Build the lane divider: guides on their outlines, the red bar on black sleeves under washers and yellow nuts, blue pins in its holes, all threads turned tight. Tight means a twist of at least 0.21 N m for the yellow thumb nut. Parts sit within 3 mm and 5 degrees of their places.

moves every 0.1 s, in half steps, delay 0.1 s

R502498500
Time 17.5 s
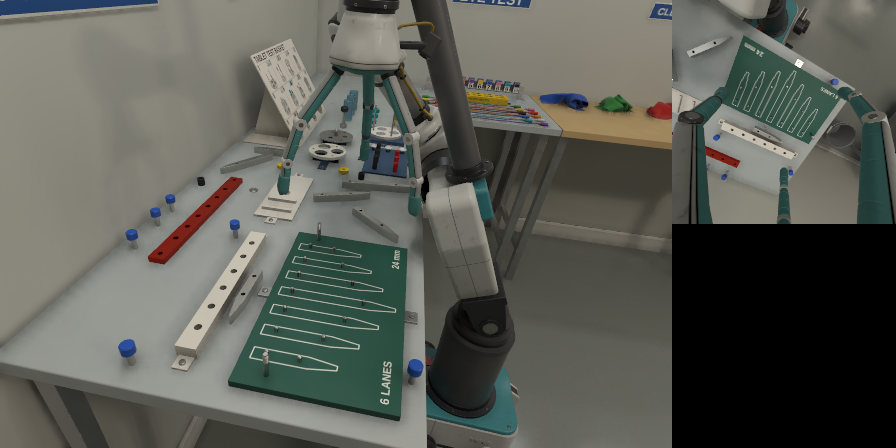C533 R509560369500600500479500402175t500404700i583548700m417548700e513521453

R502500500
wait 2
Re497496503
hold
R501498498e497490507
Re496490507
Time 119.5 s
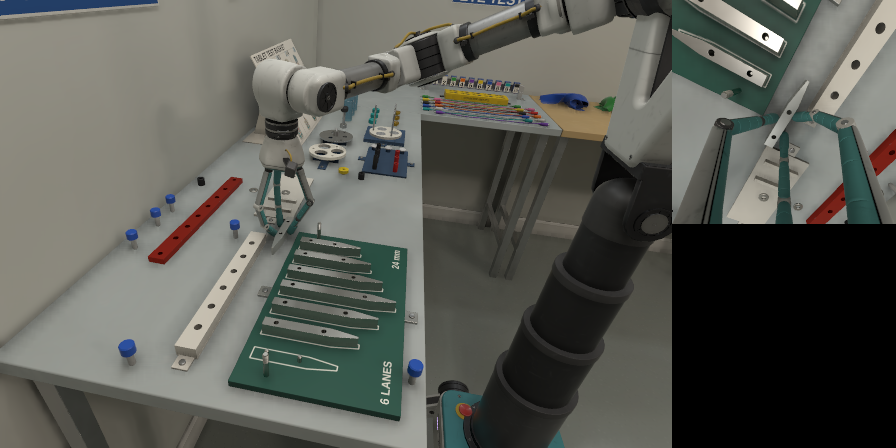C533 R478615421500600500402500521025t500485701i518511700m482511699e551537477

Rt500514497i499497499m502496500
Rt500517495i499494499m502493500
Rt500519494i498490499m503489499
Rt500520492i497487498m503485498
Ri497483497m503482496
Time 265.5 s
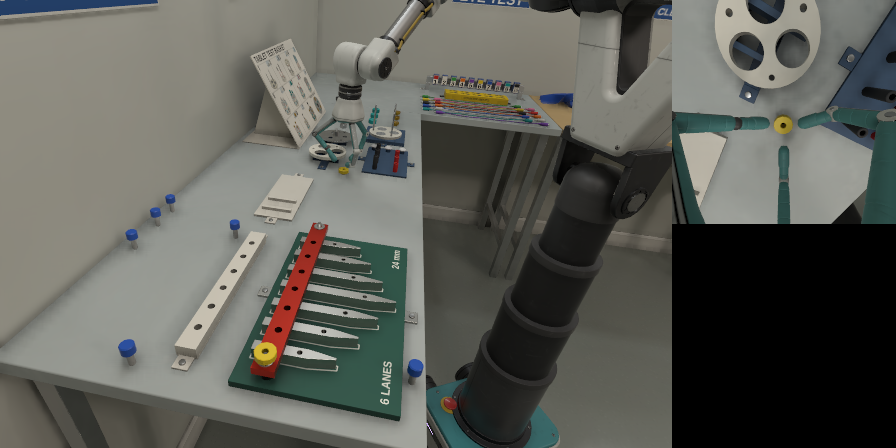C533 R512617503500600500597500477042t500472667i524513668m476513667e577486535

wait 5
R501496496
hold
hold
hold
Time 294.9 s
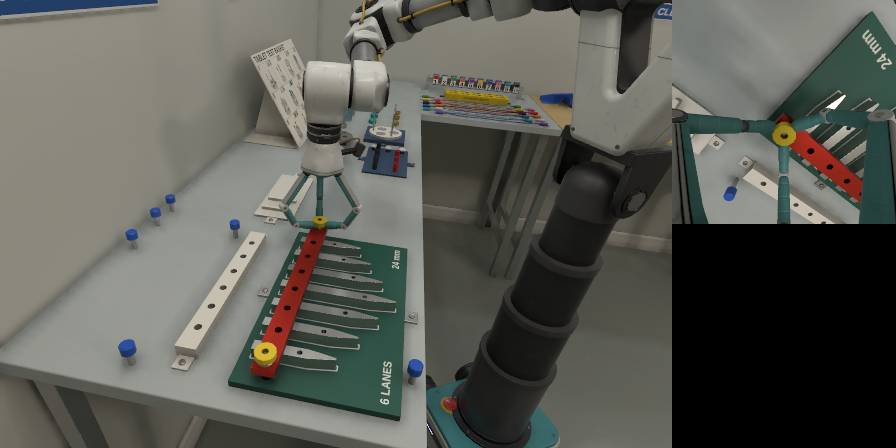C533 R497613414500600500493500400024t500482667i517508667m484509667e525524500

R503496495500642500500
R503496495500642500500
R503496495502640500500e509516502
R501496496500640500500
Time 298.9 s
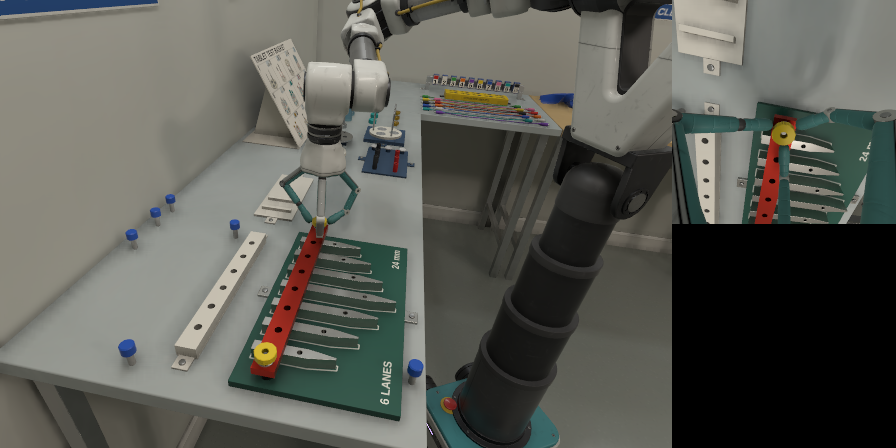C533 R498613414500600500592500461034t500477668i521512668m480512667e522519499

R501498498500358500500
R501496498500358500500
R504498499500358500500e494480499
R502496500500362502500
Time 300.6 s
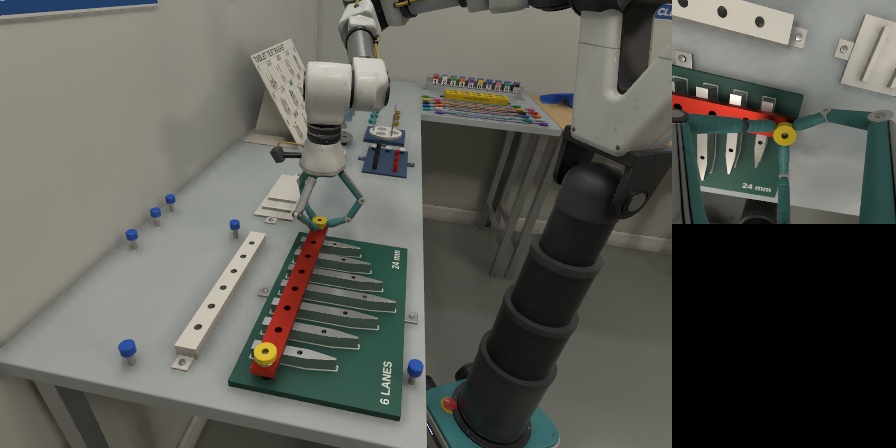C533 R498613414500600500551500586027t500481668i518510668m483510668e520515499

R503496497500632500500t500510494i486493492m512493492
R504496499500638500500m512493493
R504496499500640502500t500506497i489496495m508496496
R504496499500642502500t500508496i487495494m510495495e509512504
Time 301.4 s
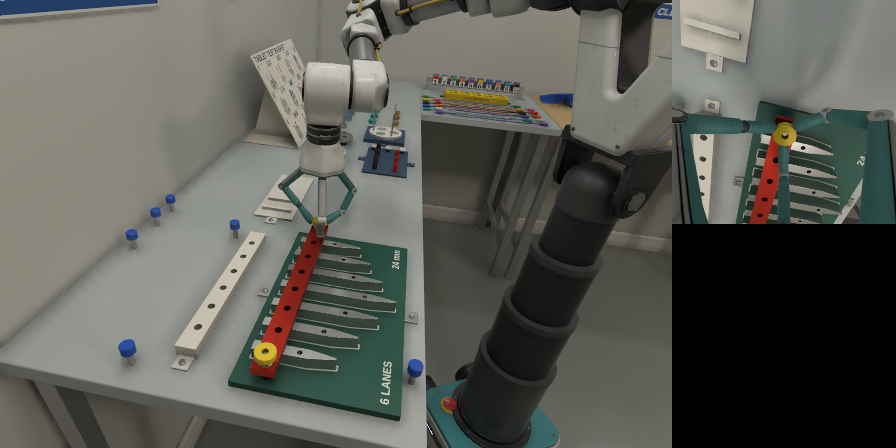C533 R497613414500600500585500447024t500482666i518508667m484509666e523520499

R505496497500642500500t500510494
R505496495500640500500e509516502
R503496495500640500500
R503496495500642500500
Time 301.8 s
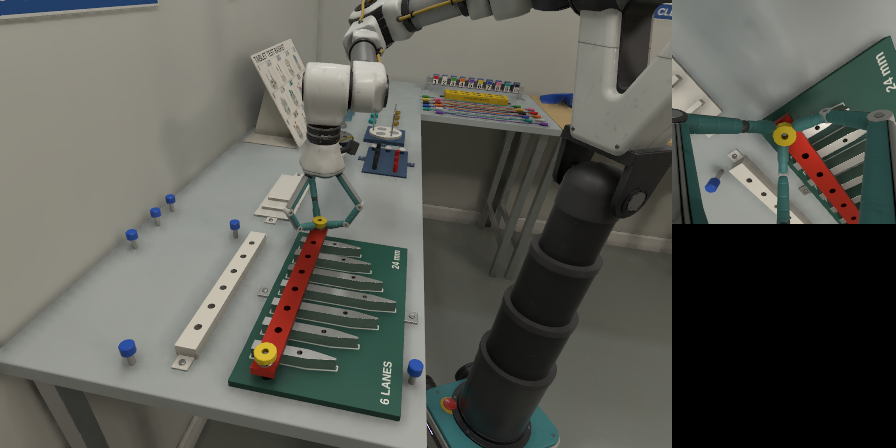C533 R497613414500600500515500401024t500482666i517509667m484508666e525524500

R503496495500642502500
R503496495502642501500e509516502
R503496495502642500500
R503496495500642500500
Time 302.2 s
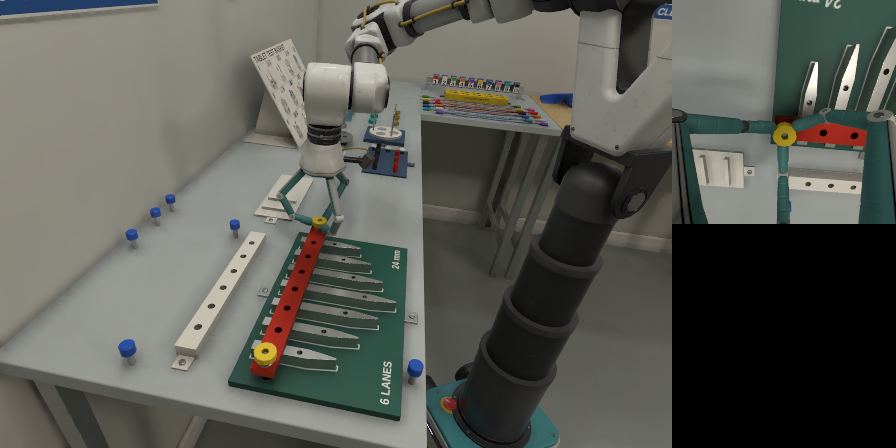C533 R498613414500600500435500424024t500482666i517509667m484508666e526527500

R503496493500642500500
R501496496500642502500t500510495m514494493
R501496496500642500500e513516501
R501496496500642500500
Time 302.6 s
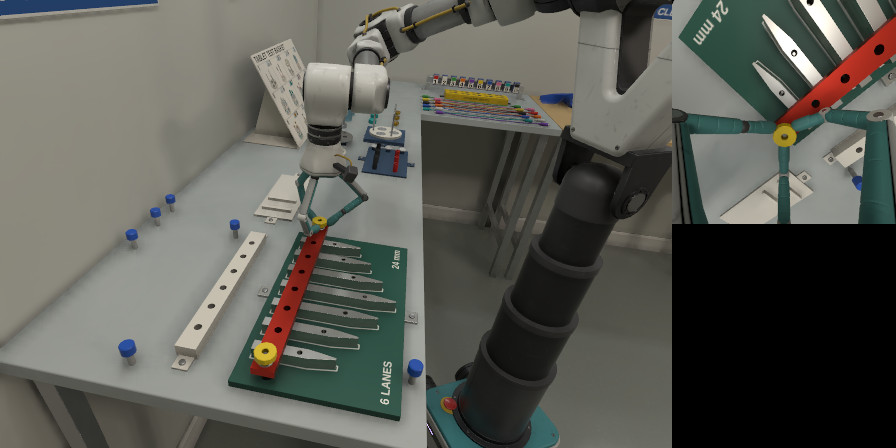C533 R498614414500600500400500500024t500483665i517508667m484510666e528531499

R501496496500642500500
R500496498500634500500t500509496i483498492m512489492
R500496498500602502500
R506498501500464500500t500508496i485503493m508483492
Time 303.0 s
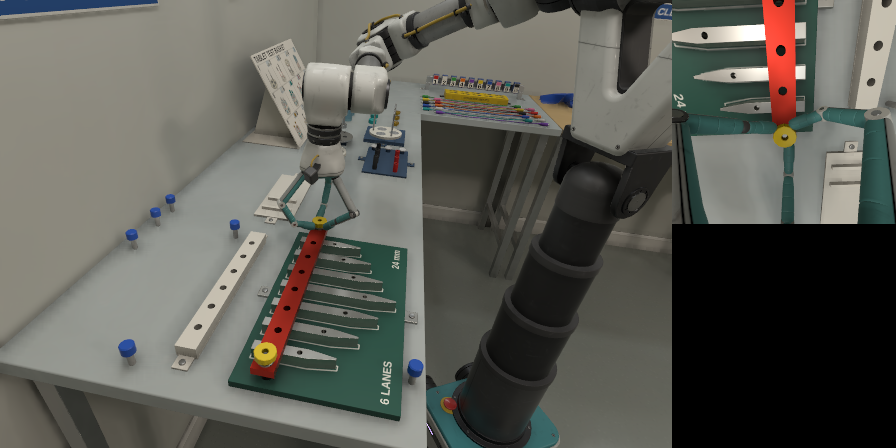C533 R498613414500600499434501575023t500483665i516503666m488516666e530535499

R506498501500428500500i486505494m506480492
Ri485506494m506479492
hold
hold
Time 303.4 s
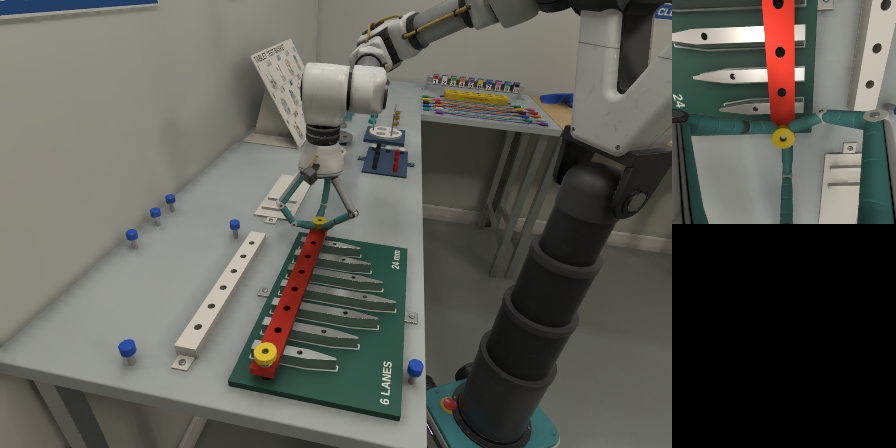C533 R497613413500600499424501565022t500483665i514506666m484514667e530535499

R504498499500502500500i488502495m511483491
hold
hold
Rm511482491
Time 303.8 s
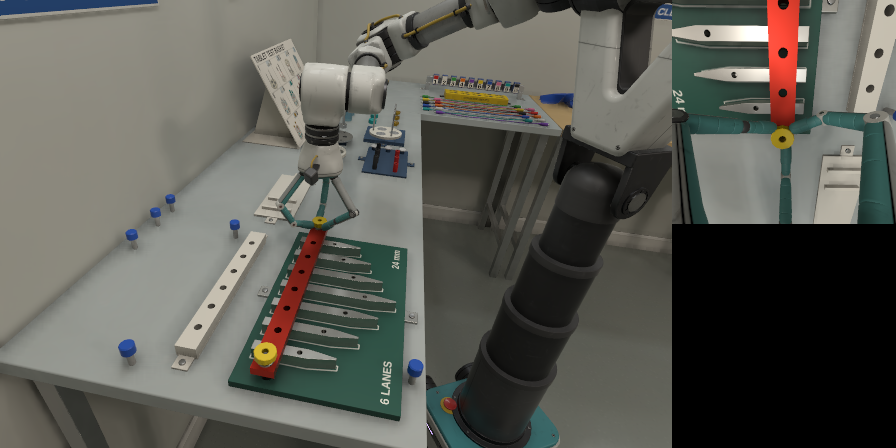C533 R497613413501600500424501564022t500483665i513507665m483513667e530535498

R502498500
hold
Ri490502496m511482491
hold
R506498499t500507497i493501497m509486493
R508498500500498500500t500502499i497500499m503495498
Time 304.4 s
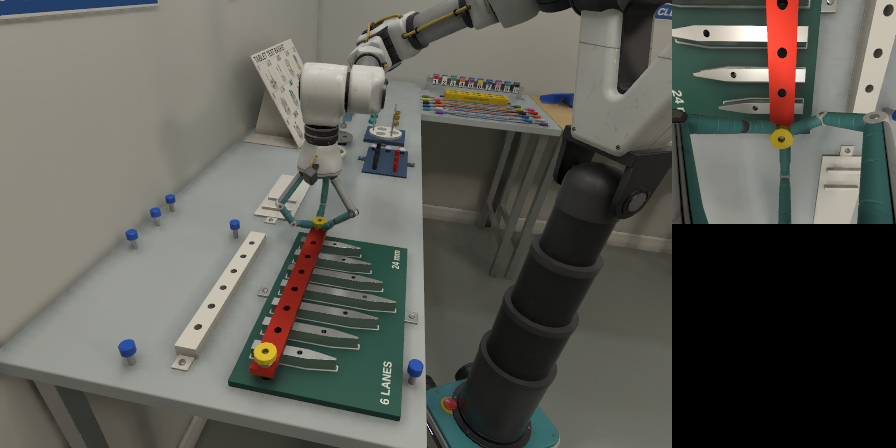C533 R497613413501600500423501564022t500482666i512507665m482512667e530535498

R511498502t500499500i501500500m500500501
R511498504500496502500t500499500i501501500m499500500
Rt500498500i501501500m498500500
R507500503500492500500t500497500i500501500m498500500
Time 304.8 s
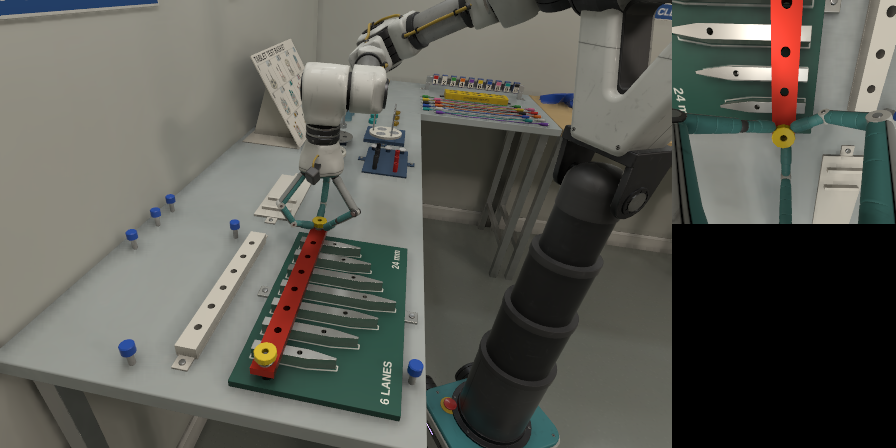C533 R498613414500600500422501563027t500481666i516508666m481514667e530535499

R504500501500486500500t500494500i504504499m495502500
R504500499500468500500t500494501i507506500m495501500
R504498499500450500500i508506501m497500500
R502496500500432500500t500498501i504502501
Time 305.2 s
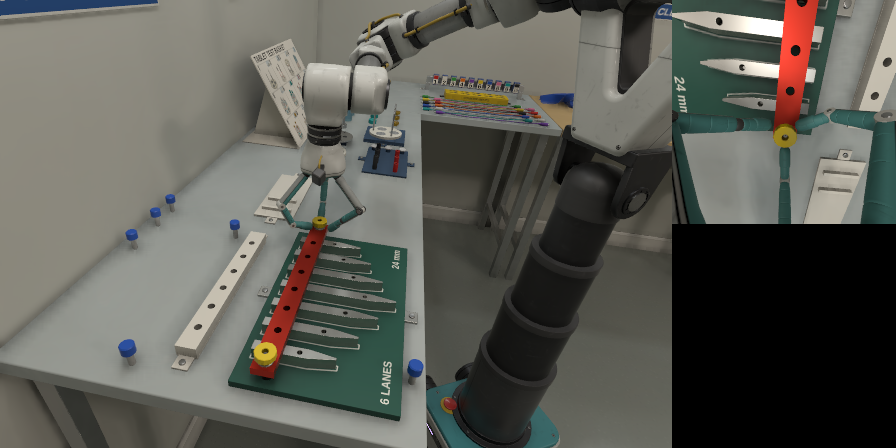C533 R498614414500600500415501553039t500474667i522513666m476515667e530534499

R501496498500420502500i501500501
R501498498500414502500
R502498500500412500500
R502498500500416500500t500499500
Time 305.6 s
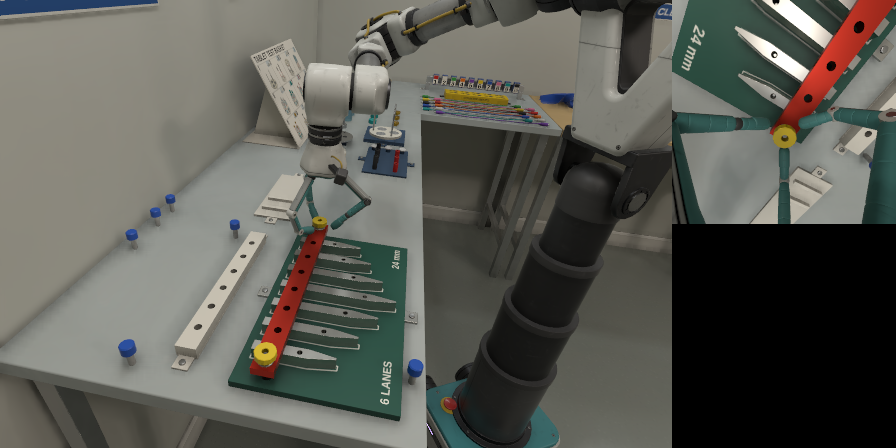C533 R498614414500600500400500507042t500473667i524514667m476514667e529532499

R502496500500424500500e493480506
R501498498500448500500
hold
hold
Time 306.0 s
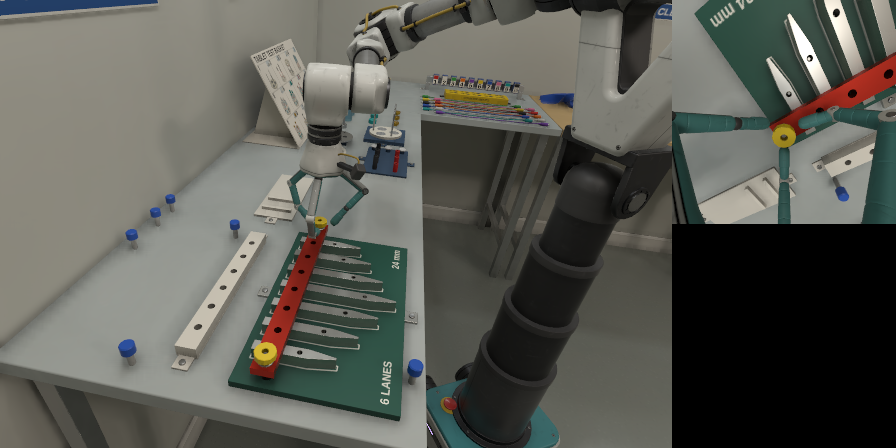C533 R498613414500600500406500467042t500472667i524514667m476514667e528530500

hold
hold
R502494500
R502490500
hold
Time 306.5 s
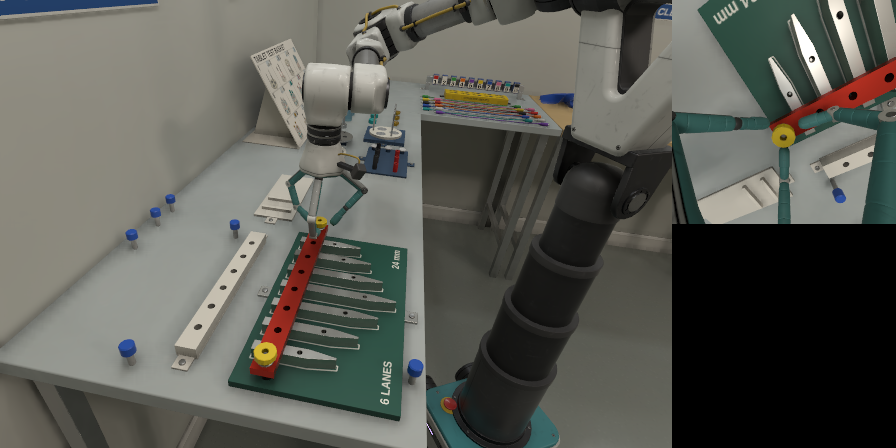C533 R498613414500600500406500465042t500472667i524514667m476514667e527530499

hold
hold
R501496498500530500500t500502500i498499500m502498500
R501498498500554500500t500508500i493496500m507495500
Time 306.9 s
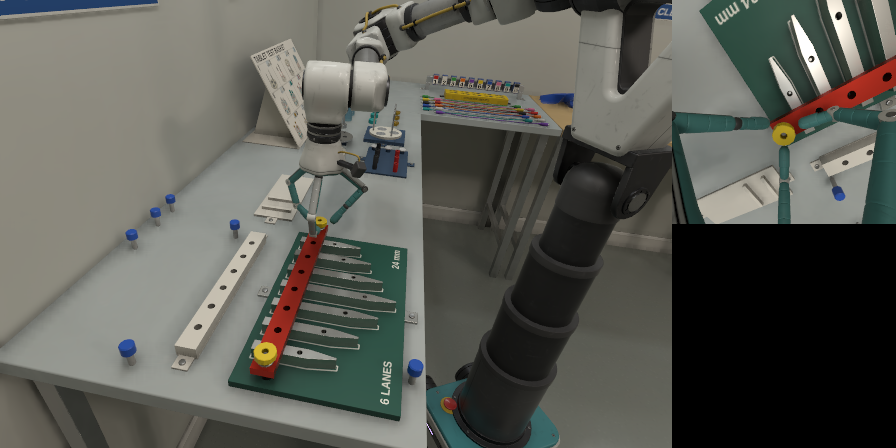C533 R498613414500600500406500466042t500472667i524514667m476514667e527529500

R503498497500552500500t500512500i490494500m510494500
Rt500502499i498498499m502499499
Rt500505496i492495495m508495495
Rt500511492i487493491m515491490
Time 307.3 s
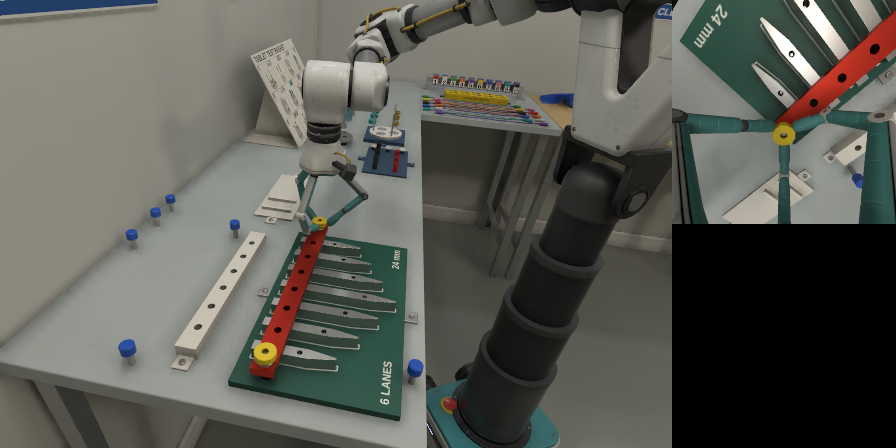C533 R498613414501600500400501492028t500480667i517510667m482511667e528531499

Rt500510495i489494494m513492493
R504496499500502502500i489494495m513492493
R504496499500504502500t500509495i488493494m514491492
R504496499500506500500
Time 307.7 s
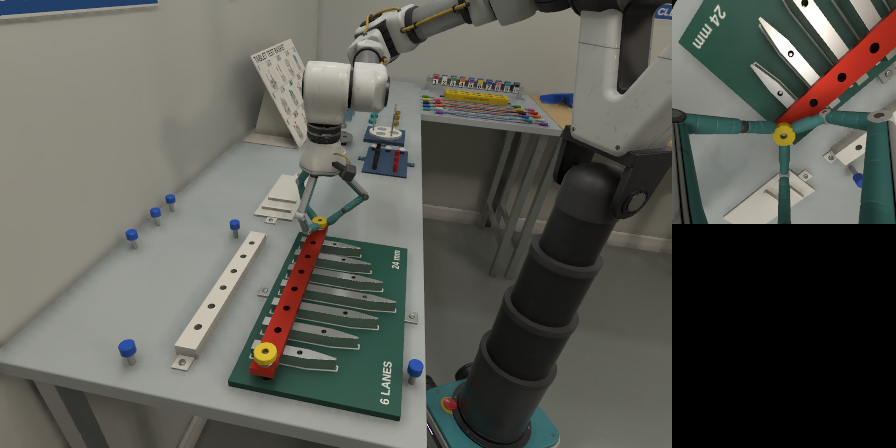C533 R498613414500600500400500492024t500482665i516509665m483510666e528531500

R504496499500510500500
R504496499500516500500t500511494i485492492m516490490
R503496497500528500500t500513493i483491490m518488488
R503496497500538500500t500515492i481491489m520487487
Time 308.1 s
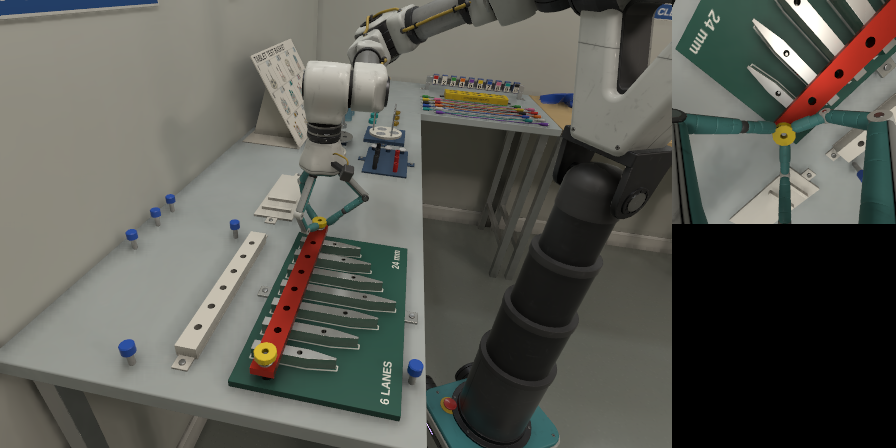C533 R498613414500600499400500500024t500482665i516508665m484511666e529531500

R503496497500542500500i480491489m519486487
R503496497502544500500t500514492i479492489
R502496500502536500500i479493489m518484487
R502496500502526500500
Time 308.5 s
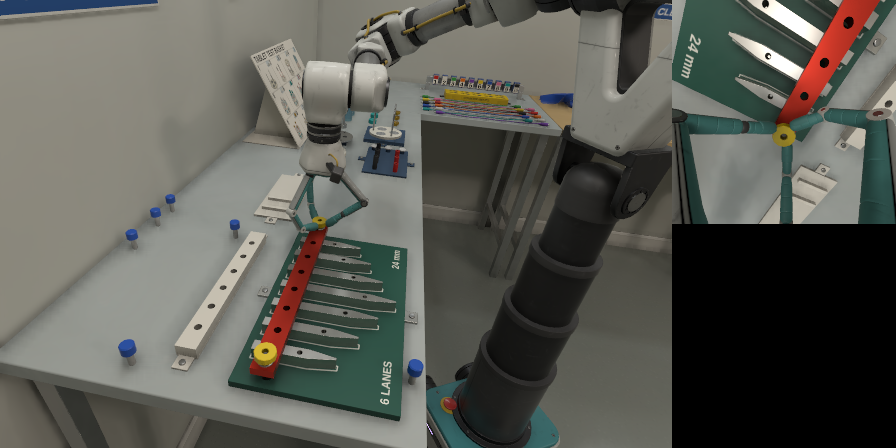C533 R498613414501600499403501524023t500483664i517505665m486514666e529532500

R504496501500520502500i479496489m517482486
R504496501500516502500
R504496501500516500500i478498489m515480486
R502496501502516500500e499492504
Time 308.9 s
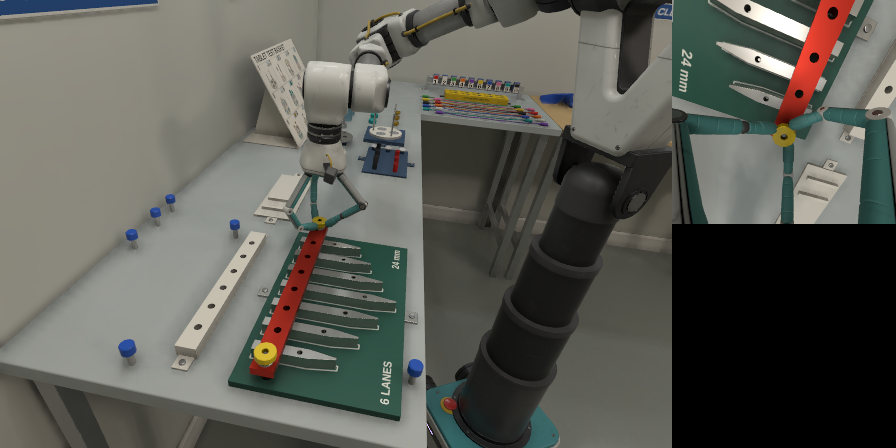C533 R498613414500600499406500535023t500483664i517504665m487515666e530533499

R502496501502516500500i477499489m514478486
R504494501502516500500t500513493i476500489
R504496501500518500500
R502498500500496500500i476502489m514476485
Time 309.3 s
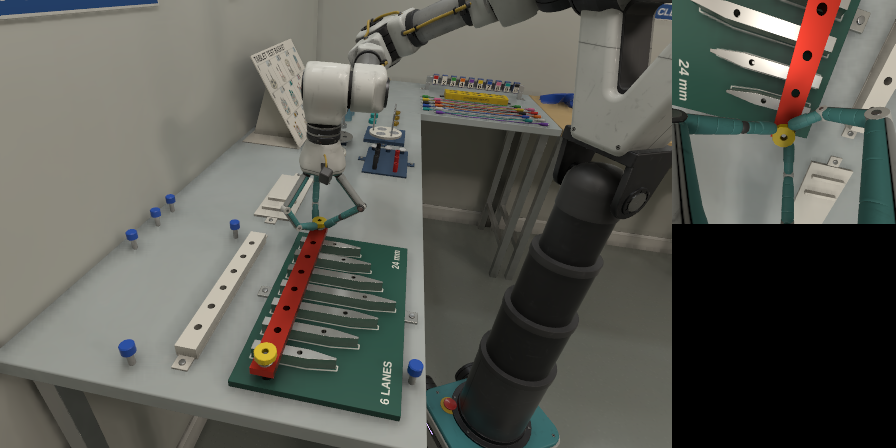C533 R498613413500600500410501543023t500483664i517503665m487515666e529533499

hold
Ri476504489m513475485
hold
Ri477505490m514474485
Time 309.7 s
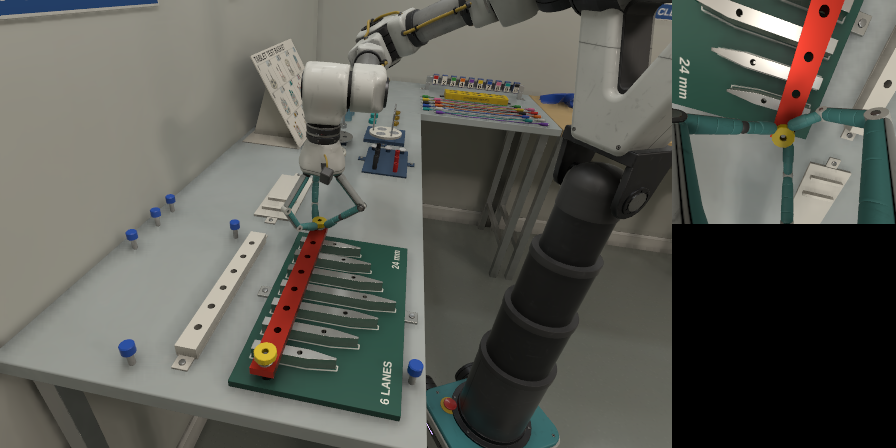C533 R497613413501600499408501540023t500483664i516503665m486515666e529533499

hold
R504498501500504500500
R504498501500506500500i476506490m513473485
R502498500500500500500
Ri476508489m513472484
hold
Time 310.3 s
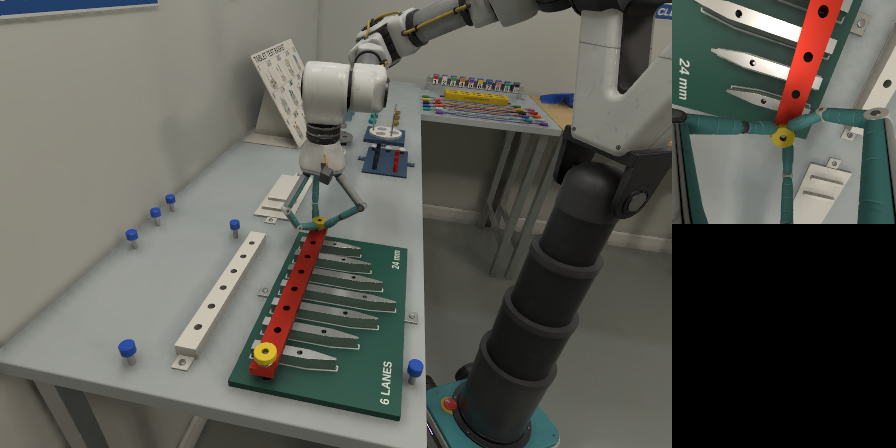C533 R497613413501600499408501540023t500483664i516503665m485515666e529533499

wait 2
Rt500510495i482503493m514478488
Rt500504498i493501498m506492497
Rt500499500i500500501m500500501
R504498499i501501500m499500500
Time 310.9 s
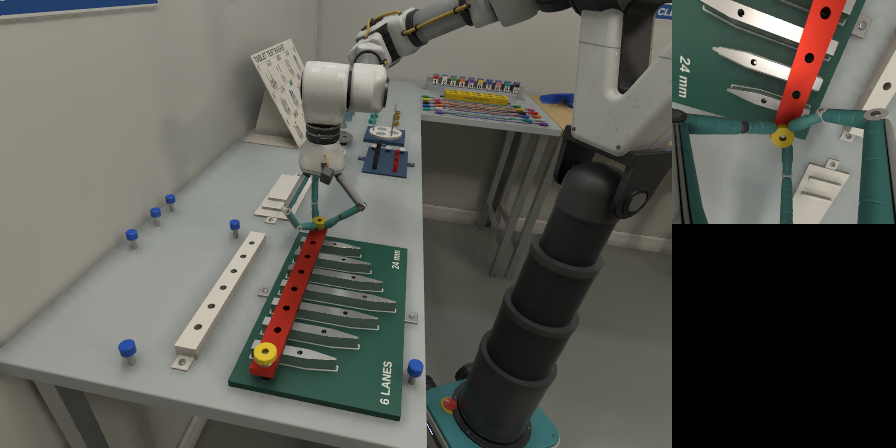C533 R497613413501600499408501538023t500483665i515504665m485514667e529533499

Rt500499500m498500500
Rt500498500i501502500m497500500
Rt500495500i505504500m495500500
Rt500494501i507508501m494499500
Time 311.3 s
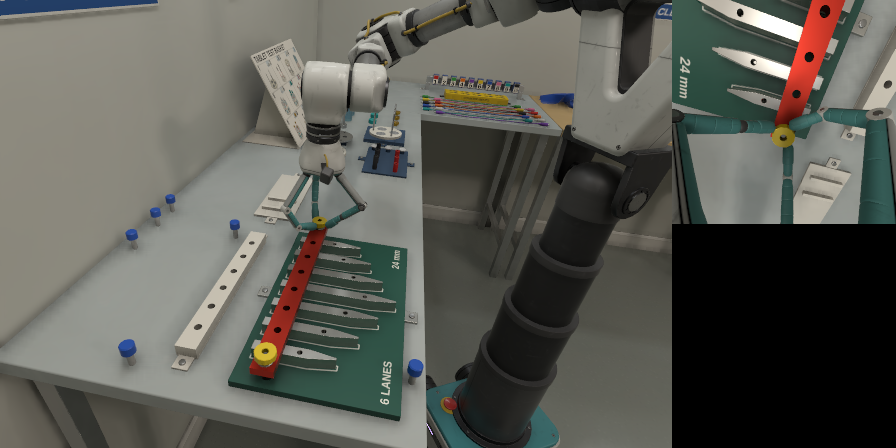C533 R498613413501600499408501539028t500480665i517505665m483516667e529533499

Rt500496502i505506501m495498500
Rt500498502i502504501m498498500
Ri500501501
Rt500499501i500501501
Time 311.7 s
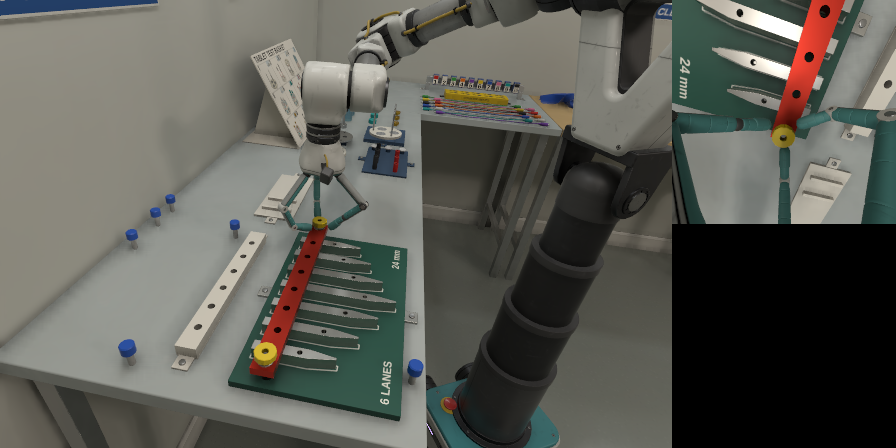C533 R498613413501600499408501540040t500474667i523513667m477514667e529533499

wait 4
R502494500
R501482498
R500464492500498500500
R496442466500484500500
R491430434500468500500
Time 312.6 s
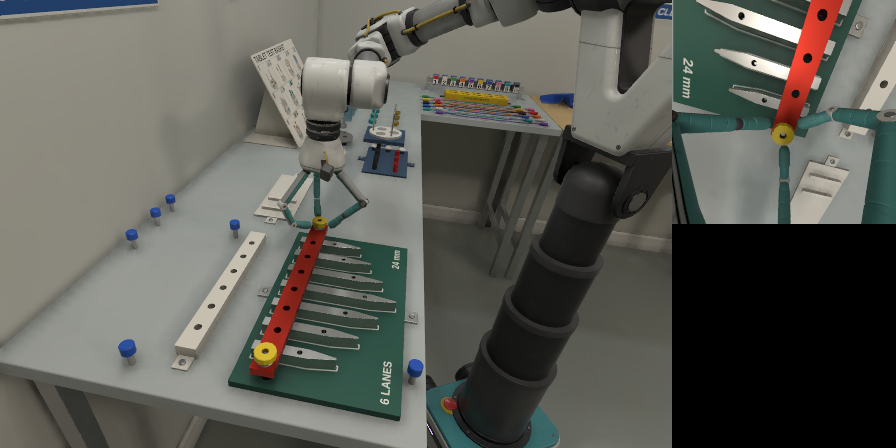C533 R497611413501600499408501539040t500474667i523513667m477514667e529532499

R483440399500450502500
R477462376500438502500
R476482362502430501500
R473490358500428502500e437502373
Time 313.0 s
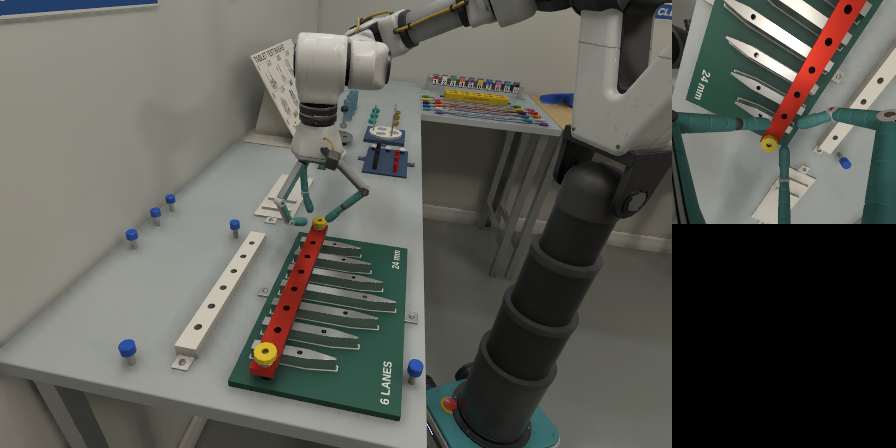C533 R494601398500600499401500514040t500474667i523513667m477514667e520533486

R473496358500428500500
R473496358500428500500
R475498358500426502500
R475498358500426502500
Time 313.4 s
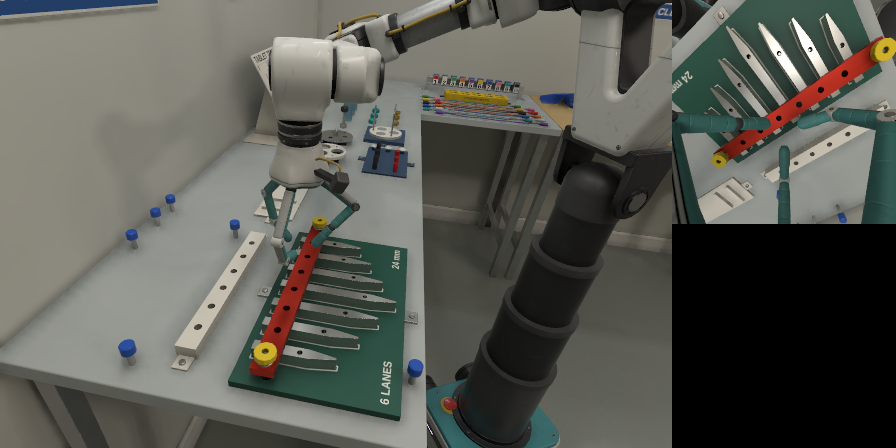C533 R489600373501600500404501471040t500474667i523513667m477514667e509534462

R475498360499428502500
R474500364499430502500
R478506378499438502500
R482514397500448502500
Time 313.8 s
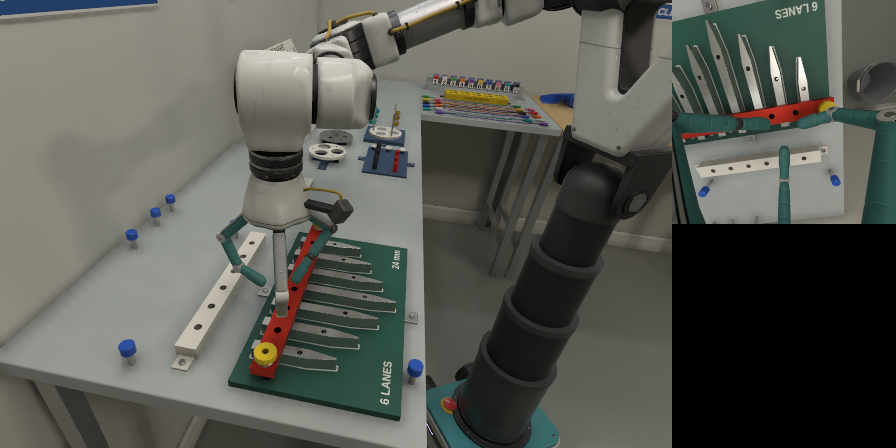C533 R485600349500600501426501432040t500474667i523513667m477514667e505531437

R489522429498464500500
R494524458498478500500
R498520482
hold
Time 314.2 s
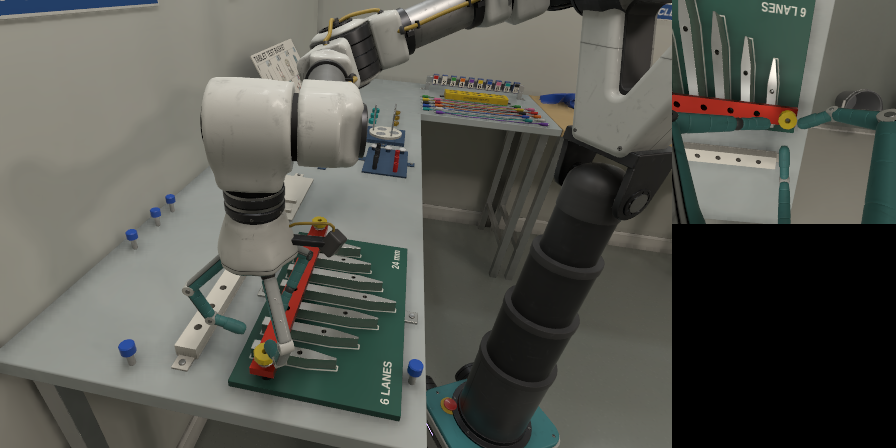C533 R482604334500600501446501416040t500474667i523513667m477514667e506529422

hold
hold
hold
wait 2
R506506499500510502500
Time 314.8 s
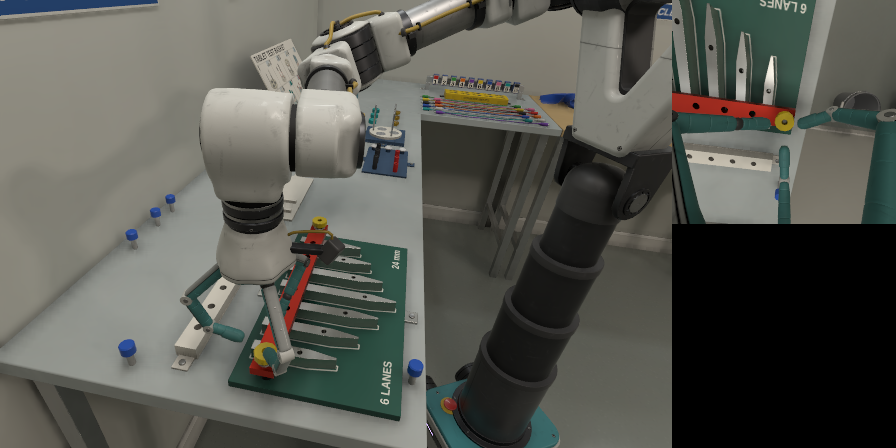C533 R482605333500600500447500415040t500474667i523513667m477514667e506530422

R508516498500520502500
R510526498500528500500e507514496
R508532498500530500500e507514496
R506530499500522500500
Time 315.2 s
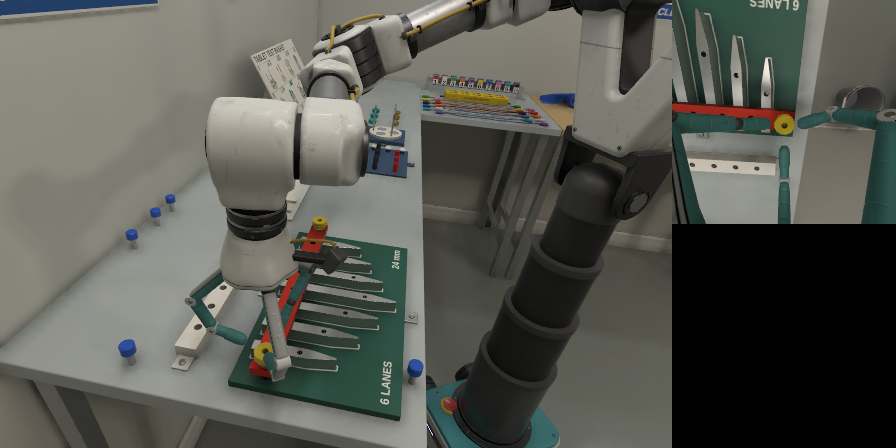C533 R482608333500600500439500421040t500474667i523513667m477514667e507531422

R504522499
R504510499
hold
hold
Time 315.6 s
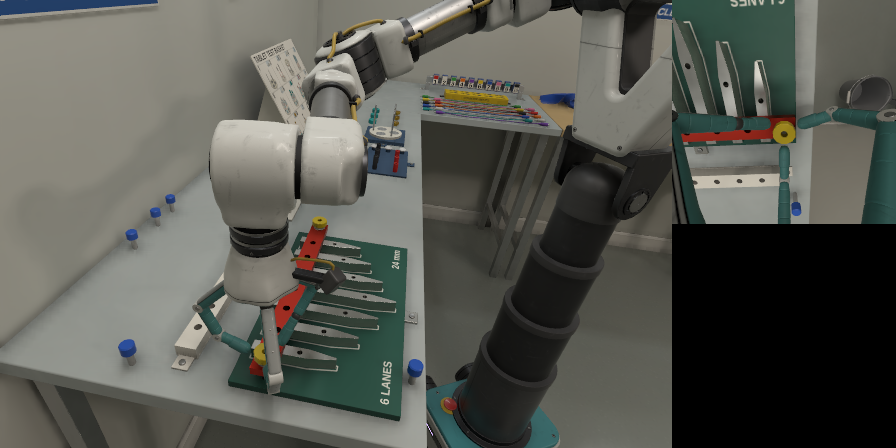C533 R483612333500600500432500427040t500474667i523513667m477514667e508533421

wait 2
Rt500503500i498499500m502498500
Rt500508500i493496500m507496500
Rt500504500i497499500m503498500
Rt500505497i494496497m506496497
